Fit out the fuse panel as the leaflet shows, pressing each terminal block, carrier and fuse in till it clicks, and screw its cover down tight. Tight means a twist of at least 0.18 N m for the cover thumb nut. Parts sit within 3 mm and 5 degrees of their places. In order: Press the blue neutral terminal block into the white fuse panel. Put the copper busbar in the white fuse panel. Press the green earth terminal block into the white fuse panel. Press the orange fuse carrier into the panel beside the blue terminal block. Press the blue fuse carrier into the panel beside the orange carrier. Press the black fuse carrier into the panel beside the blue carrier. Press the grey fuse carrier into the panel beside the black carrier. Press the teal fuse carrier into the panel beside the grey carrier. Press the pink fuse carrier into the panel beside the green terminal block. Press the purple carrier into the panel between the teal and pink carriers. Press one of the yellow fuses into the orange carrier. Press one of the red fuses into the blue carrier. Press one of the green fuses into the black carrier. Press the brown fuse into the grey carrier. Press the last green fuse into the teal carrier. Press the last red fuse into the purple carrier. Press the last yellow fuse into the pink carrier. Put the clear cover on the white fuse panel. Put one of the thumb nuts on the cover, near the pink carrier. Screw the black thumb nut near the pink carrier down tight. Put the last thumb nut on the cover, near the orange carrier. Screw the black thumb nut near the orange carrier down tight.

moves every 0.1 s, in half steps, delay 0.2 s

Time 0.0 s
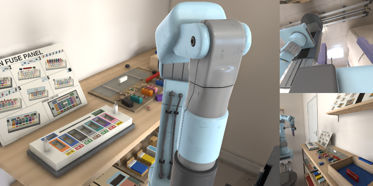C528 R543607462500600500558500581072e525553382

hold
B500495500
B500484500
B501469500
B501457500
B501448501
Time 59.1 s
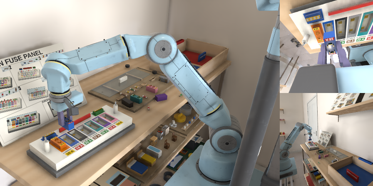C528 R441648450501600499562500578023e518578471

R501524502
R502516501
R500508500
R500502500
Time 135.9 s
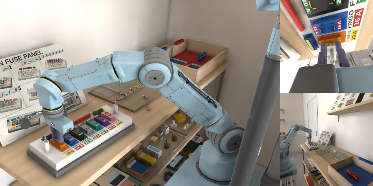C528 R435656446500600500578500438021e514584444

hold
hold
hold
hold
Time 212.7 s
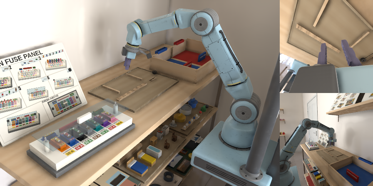C528 R489645582477597497486500599036e568573545

R493522606501536511500
R495522607501536511500
R493522608501534513500
R495520609503534511500
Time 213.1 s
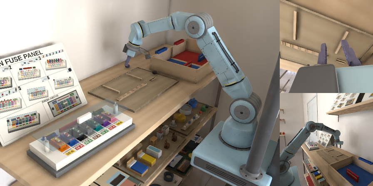C528 R488650606469595504513500599036e565580555

R493520606503534511500
R493520606505534512500
R495524607506536510500
R495526592506532510500
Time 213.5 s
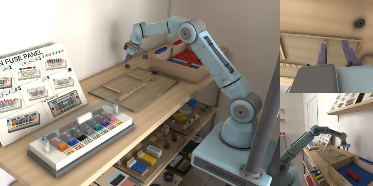C528 R486654626463592513535500594036e562588563

R496534580506526508500
R497538549503514505500
R497538518501506502500
R501524504
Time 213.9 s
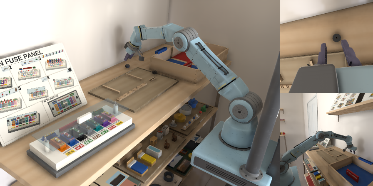C528 R486660648462589526556500583036e558601572

R500508500
hold
hold
R502512499
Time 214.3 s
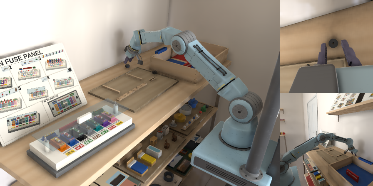C528 R486665650462588527558500581036e557604574

R504524499501500498500
R504530501
R502526501
R501516502
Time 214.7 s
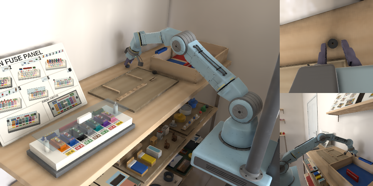C528 R486670650462589527558499581036e556605575

R501506502
R501502502
hold
R500502500500500500464
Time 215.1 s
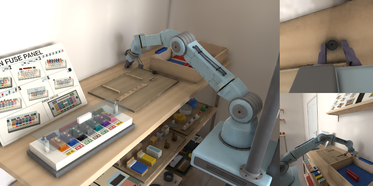C528 R487672651462588528558500581036e556606575

hold
R500500500
hold
hold
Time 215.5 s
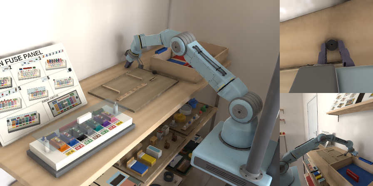C528 R487672651462589527558500581026e556606575

hold
hold
hold
R501476496
R500454485500498500500
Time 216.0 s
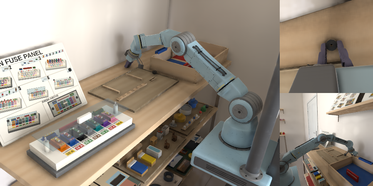C528 R487672651462588528558500581026e556606575

R499450452500492500500e506450462
R498462418500486500500
R497470399500484500500
R497478391500482500500
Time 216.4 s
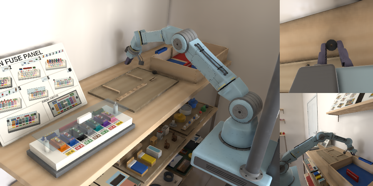C528 R486664643461588526555500584026e558595568

R496482389498482499500
R497480391498482499500
R497482393501482498500
R497484393501482498500
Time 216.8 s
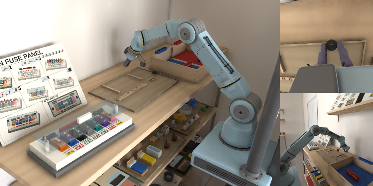C528 R486658620458588520544500590026e563581555

R497482393500482500500
R499480392500482500500
R497480391498482499500
R497482393498482499500
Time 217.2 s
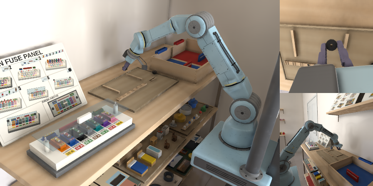C528 R485654596456588515531499595026e569572543

R497482393500482500500
R497482393500482500500
R497480391500482500500
R497480393500482500500
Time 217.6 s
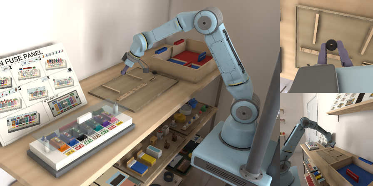C528 R484650572454588509518500598026e574566533

R497482393500482500500
R497482393498482499500
R499482394498482499500
R499480392500482500500
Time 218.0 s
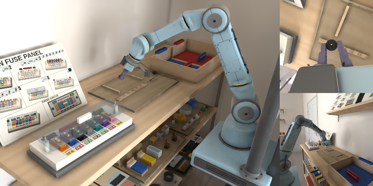C528 R484646548453588502504499600026e578562525

R497482391500482500500
R497480391500482500500
R496482395500482500500e506496462
R497482393500482500500
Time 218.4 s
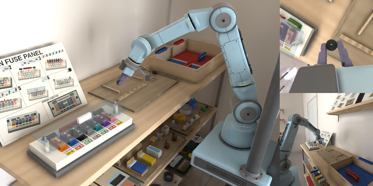C528 R483642524454588496490500600026e581560517

R497490398500482500500
R499500413500484500500
R499514444
R500526479
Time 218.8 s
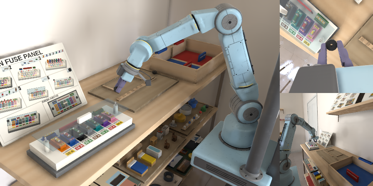C528 R483639502455588490477499597026e581560510

R500526500
R499520502
hold
R499502502
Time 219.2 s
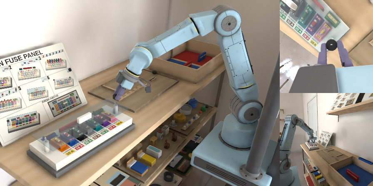C528 R483644497455588489475500597026e579561510

hold
hold
R500504500
R498508499498498499500
R498510499
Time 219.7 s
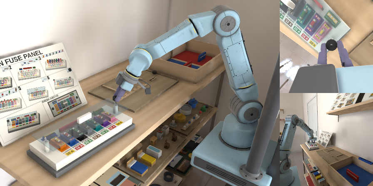C528 R483644497455588489475499597026e579562510

R500510500
R501512498
R500512500
R500508500
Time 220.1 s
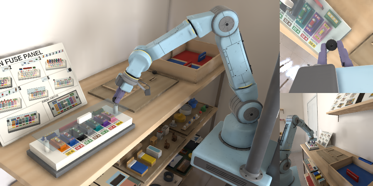C528 R483647497455588487474500597026e577562510

hold
hold
R500502500501506498500
R498502499501512498500
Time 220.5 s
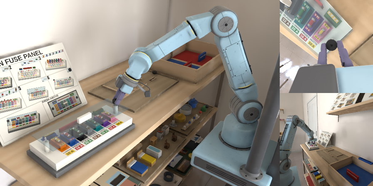C528 R482648497455588488474500597026e577562510

R498502499500520500500
R498502499500524500500
R498502501500526500500
R498502501500526500500
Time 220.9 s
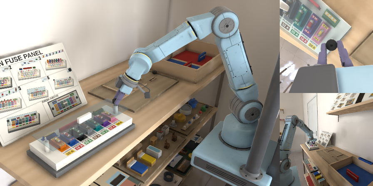C528 R482648497454589494487500599026e577562506

R498502499500522500500
R498502499500514500500
R500502500
R500502500500502500500
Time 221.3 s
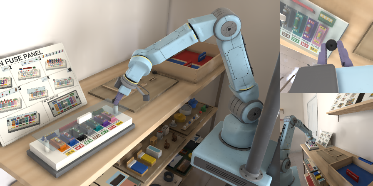C528 R482648497453588501502500600026e578563502

hold
hold
R500502500501500498512
hold
hold
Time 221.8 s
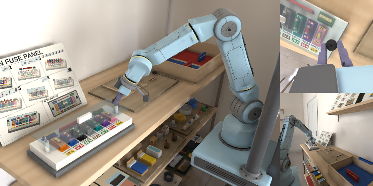C528 R482648497454589502503500600026e577563501

hold
R501500498499500498500
R500500494500500492500
R500498494500500484500
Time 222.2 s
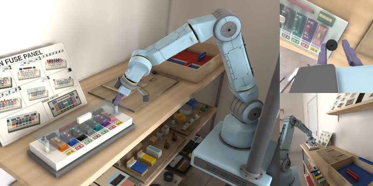C528 R482648496455589501503500600038e577563501

R499498496499500475500
R500498500498500468500
R500498500499500466500
R500500500499500466500
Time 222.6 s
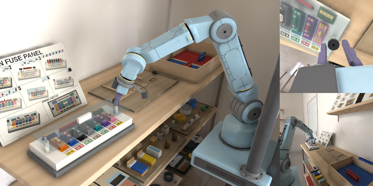C528 R482647496468595501503500600038e574565500

R500502500497500466500
R500504500498500470500
R500504500500500479500
R500504500499500487500
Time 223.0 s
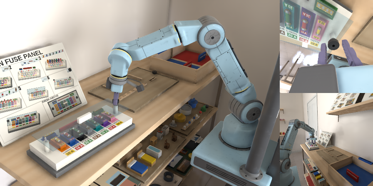C528 R482648496495600500503500600038e563572501

hold
hold
hold
hold
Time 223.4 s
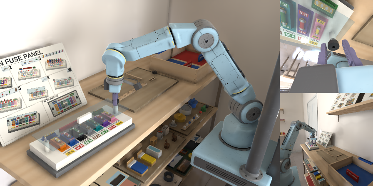C528 R482648496501600500503500600038e560574501

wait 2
R502500501500492500500
R508500502500454500500
R513500504500412500500
R515498506500394500500
R514500508500392500500
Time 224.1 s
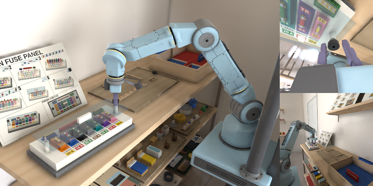C528 R483648496501600500478500598038e561573503

R511500511500392500500e508492523
R508500515499394502500
R504500514499394502500
R503500518502392501500
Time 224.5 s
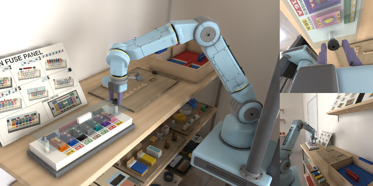C528 R486648498501600500414501551038e563571509

R500500515502396501500
R498500514500400500500
R494500515500402500500
R490500512500400500500
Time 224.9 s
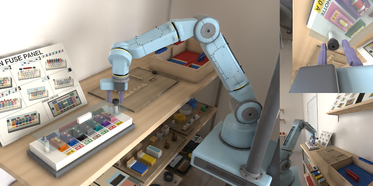C528 R486648501500600501404500473038e563571516

R491500510501410498500
R492500506501436498500
R493500504500452500500
R495500503500460500500
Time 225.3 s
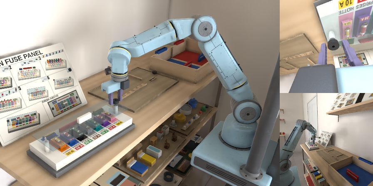C528 R484648504500600501443501418038e561573521

R495500503500460500500
R496502501500462500500e493508519
R496500499500474500500
R495500495500490500462
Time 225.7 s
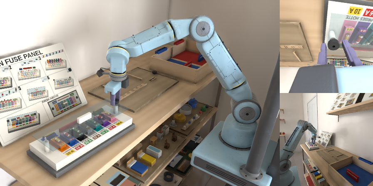C528 R483648504499600501472500404038e560574524

hold
R499500496
hold
hold
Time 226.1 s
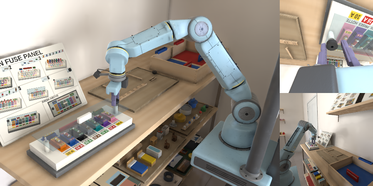C528 R482648503499600501480500402027e559574524

hold
hold
R500500500
hold
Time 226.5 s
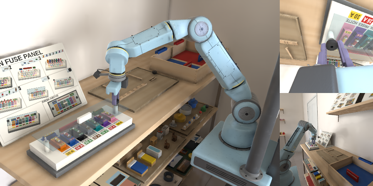C528 R482648503499600501480500402026e559574524

hold
R505500497500544500500
R510500494500588500500
R510500493500604500500
R508500492498604501500
R505500489499602502500
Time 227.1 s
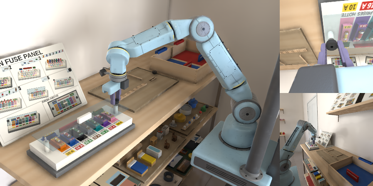C528 R484648503500600501433501426026e560573521

R503500488499604502500
R501500488499604502500
R499500487499604502500
R497500489499604502500
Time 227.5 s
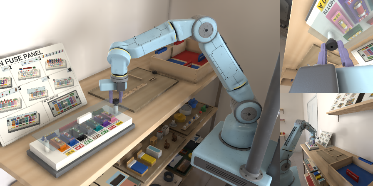C528 R485648500501600501400501496026e562572515

R493500490499606502500
R493500490499608502500
R490500491499610502500
R487500494500610500500
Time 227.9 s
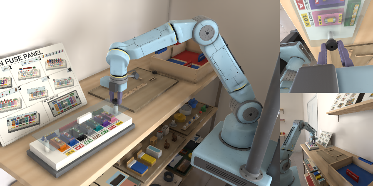C528 R484648498501600500427501569026e561572510

R487500496500608500500
R486500498500608500500
R487500503500612500500
R486500504500612500500
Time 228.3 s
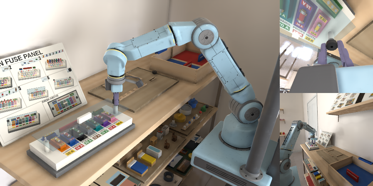C528 R482648497501600500503500600026e560574504

R488500507500612500500
R489500509500614500500
R492500512500616500500
R494500513500616500500e497510468
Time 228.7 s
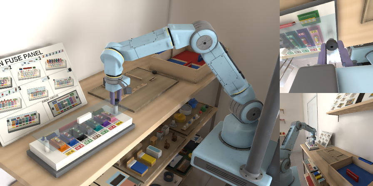C528 R479648498500600499578500563026e559575498

R498502514500612500500
R500502515500612500500
R503502513500614500500
R507502512500614500500
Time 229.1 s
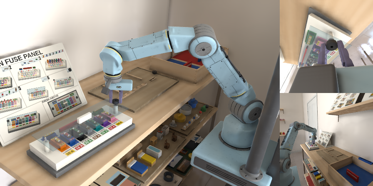C528 R479648500500600500598500481026e558577492

R509502511498612499500
R510502509498612499500
R513502506499614498500
R513502504499614498500e500518454
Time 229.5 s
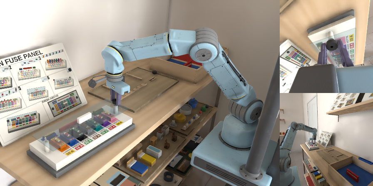C528 R480648503499600500548501412026e559579485

R513502499499614498500
R513502497498608499500
R507502498500570500500
R502502499500526500500
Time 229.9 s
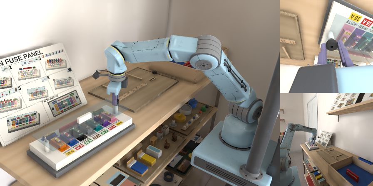C528 R483648503500600500475500403026e559582477

hold
hold
R500502500500500500511
hold
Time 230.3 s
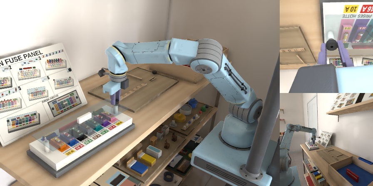C528 R483648503499600501455500411026e559584474

hold
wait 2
R501500502
R500500506500478500500
R493500509500432500500
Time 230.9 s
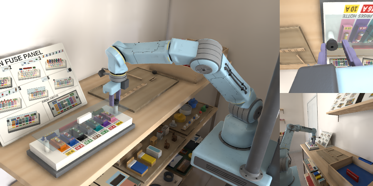C528 R483648503499600501455500411038e559584474

R486500506500400500500
R483500501500388500500
R483498495500386500500
R485498494500386500500
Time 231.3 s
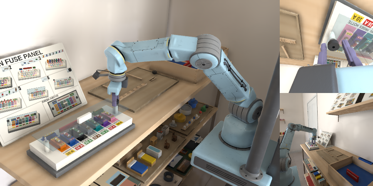C528 R481649504500600500509500400038e558581482

R486500490499388502500
R489500487499388502500
R492500485500386500500
R496498484500384500500
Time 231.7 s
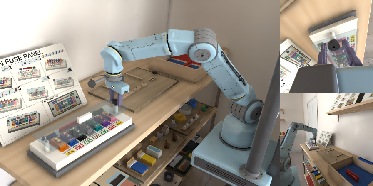C528 R478649502499600500582501442038e558578490

R500500484500384500500
R503500482500386500500
R507500483502388501500
R510498486502384501500
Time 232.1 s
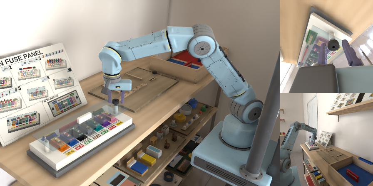C528 R478649499500600499599501516038e557577495

R513500489500386500500
R515502492500386500500
R516500496500388500500e510490517
R517500499500390500500e510490517
